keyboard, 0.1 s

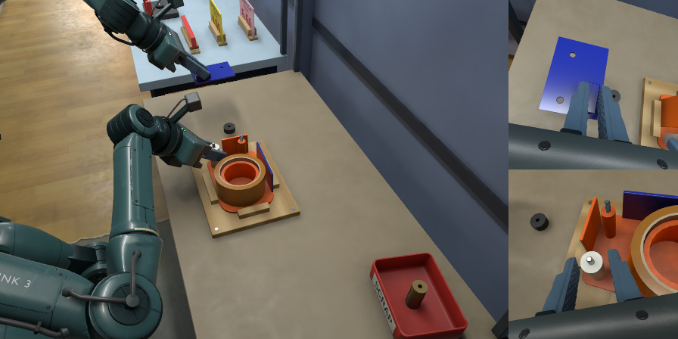R -100 559 636, 54 69 49, 67 0 -74, 33. L -130 479 813, 65 73 20, 32 -2 -95, 12. Base. Camera 617, -2 69 72, 100 3 0

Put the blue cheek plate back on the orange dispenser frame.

R> z3 L> x12
